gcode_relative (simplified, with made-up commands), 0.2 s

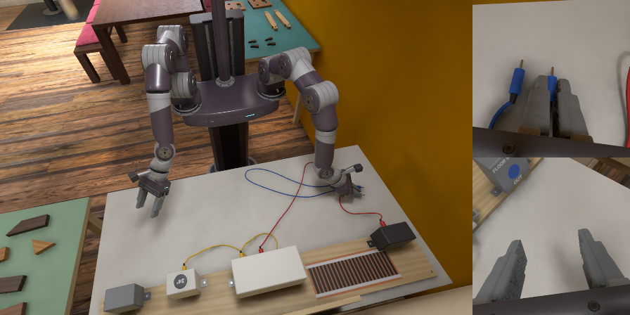R 475 -374 161, 51 -48 -71, -68 -73 0, 59. L 515 437 18, 27 71 -65, 94 -35 0, 11. Base. Camera 883 -107 897, -60 8 -79, 20 98 -5

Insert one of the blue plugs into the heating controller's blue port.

T2 G91 G1 X0.4 Y-1.6 Z12.6 A0.1 B0.1 C-1.5 S0.0
